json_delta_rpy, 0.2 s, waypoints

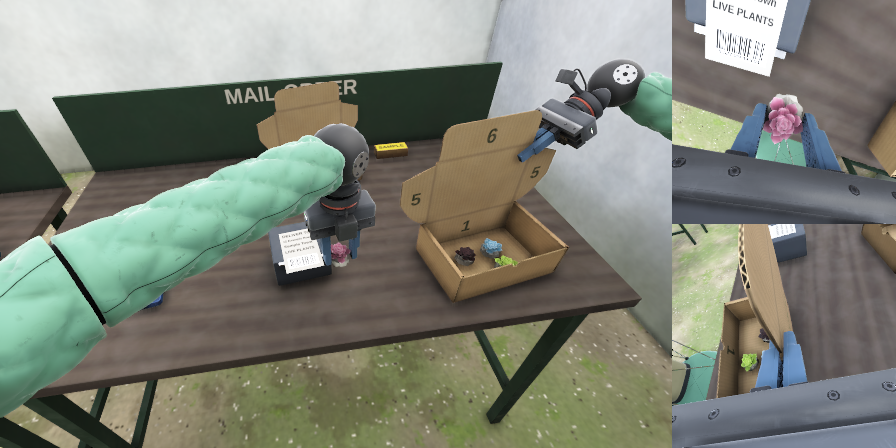R 848 -156 1032, -9 81 -58, 100 9 -3, 2. L 738 260 948, 0 1 -100, 9 -100 -1, 39. Base. Camera 313 349 1416, 73 -14 -67, -21 -98 -3

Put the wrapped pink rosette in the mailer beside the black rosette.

{"right": {"position": {"x": 0.0, "y": -0.3, "z": -0.3}, "rotation": {"roll": 0.0, "pitch": 0.1, "yaw": 0.0}, "grip": 0.00}, "left": {"position": {"x": -10.0, "y": -68.7, "z": 2.4}, "rotation": {"roll": -0.3, "pitch": 0.0, "yaw": 0.0}, "grip": 0.34}}
